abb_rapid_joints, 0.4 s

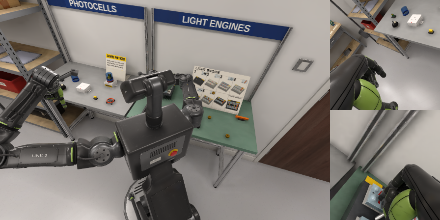R joints 87 32 -101 64 39 -70 91, 697 -327 69, 20 -18 -96, 71 -65 27, 0, tips 21 44 80, 17 47 124, 6 44 75, -10 40 66, -23 38 60. L joints 145 73 -103 121 90 -100 62, 378 333 334, 0 0 -100, -95 -32 0, 36, tips 15 -12 124, 15 -82 125, 6 -43 74, -10 -40 66, -22 -39 59. Torso joints 413. Base. Camera -351 178 870, 61 -37 -70, -47 -88 5
T_ROB_R: MoveAbsJ [86.9,31.9,-101.2,63.8,38.9,-69.7,91.1], vmax, fine, tool0;
T_ROB_R: g_MoveTo 0.0;
T_ROB_R: Set_thumb [21.0,44.2,80.4];
T_ROB_R: Set_index [17.5,46.8,124.2];
T_ROB_R: Set_middle [6.3,43.8,74.7];
T_ROB_R: Set_ring [-10.3,39.9,66.0];
T_ROB_R: Set_little [-22.6,38.4,60.0];
T_ROB_L: MoveAbsJ [144.7,73.0,-103.3,121.4,90.1,-99.6,62.2], vmax, fine, tool0;
T_ROB_L: g_MoveTo 35.9;
T_ROB_L: Set_thumb [14.7,-11.6,124.3];
T_ROB_L: Set_index [14.9,-81.6,125.5];
T_ROB_L: Set_middle [6.2,-43.5,74.0];
T_ROB_L: Set_ring [-9.9,-39.8,65.8];
T_ROB_L: Set_little [-21.5,-38.8,59.5];
Set_torso [413.3];
Set_base [0.0,0.0,0.0];

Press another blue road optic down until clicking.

T_ROB_R: MoveAbsJ [84.8,30.9,-101.3,61.8,38.3,-68.1,91.7], vmax, fine, tool0;
T_ROB_R: Set_thumb [21.8,44.4,80.4];
T_ROB_R: Set_index [16.4,49.2,125.3];
T_ROB_R: Set_middle [6.2,43.2,75.1];
T_ROB_R: Set_ring [-10.3,39.9,65.9];
T_ROB_R: Set_little [-22.6,38.4,59.9];
T_ROB_L: MoveAbsJ [144.3,72.5,-103.5,121.0,89.9,-99.2,62.3], vmax, fine, tool0;
T_ROB_L: g_MoveTo 36.1;
T_ROB_L: Set_index [15.0,-81.4,125.5];
T_ROB_L: Set_middle [6.2,-43.9,74.2];
T_ROB_L: Set_ring [-9.9,-39.8,65.7];
T_ROB_L: Set_little [-21.3,-38.8,59.6];
